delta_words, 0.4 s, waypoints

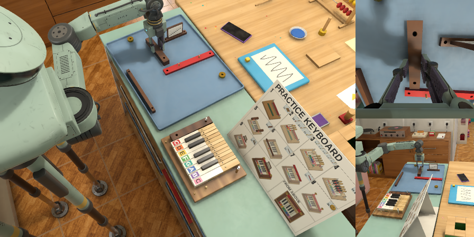R -97 966 951, 0 100 0, 85 0 52, 29. Base. Camera 1012, 0 86 51, 100 0 0

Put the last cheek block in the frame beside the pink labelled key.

R right 8 up 49 near 21 ccw 1 close 28 B500500500
